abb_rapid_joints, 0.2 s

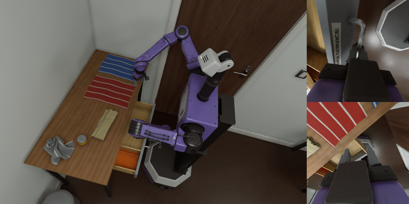R joints 135 47 31 114 91 70 -123, 458 -254 282, 0 0 -100, -50 -87 0, 51. L joints 84 -3 30 121 -128 -78 86, 253 68 31, 38 -1 -93, -93 0 -38, 12. Torso joints 829. Base. Camera 302 655 1365, 0 -58 -82, -97 -20 14
T_ROB_R: MoveAbsJ [134.7,47.0,31.2,114.5,91.0,69.9,-122.8], vmax, fine, tool0;
T_ROB_R: g_MoveTo 50.6;
T_ROB_L: MoveAbsJ [84.1,-3.0,30.4,120.8,-128.0,-77.9,85.7], vmax, fine, tool0;
T_ROB_L: g_MoveTo 11.9;
Set_torso [828.8];
Set_base [0.0,0.0,0.0];

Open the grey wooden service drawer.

T_ROB_R: MoveAbsJ [134.8,47.0,31.2,114.5,90.9,70.0,-122.7], vmax, fine, tool0;
T_ROB_L: MoveAbsJ [84.1,-3.1,30.5,121.4,-127.2,-76.3,84.2], vmax, fine, tool0;
T_ROB_L: g_MoveTo 8.9;
Set_base [-0.1,0.0,0.0];
